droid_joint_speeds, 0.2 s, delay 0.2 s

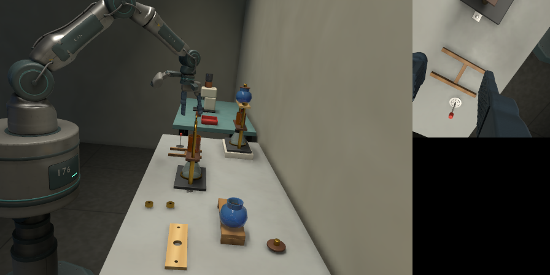R joints -53 41 83 0 57 -68, 407 503 242, 0 -1 -100, -85 -52 1, 63. Torso joints 179. Base. Camera 886 -836 557, -25 92 -29, 95 29 10

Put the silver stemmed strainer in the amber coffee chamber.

[-0.26, 0.42, -0.52, 0.02, 0.12, 0.50, 0.30, 0.000, 0.000, 0.000, 0.00]
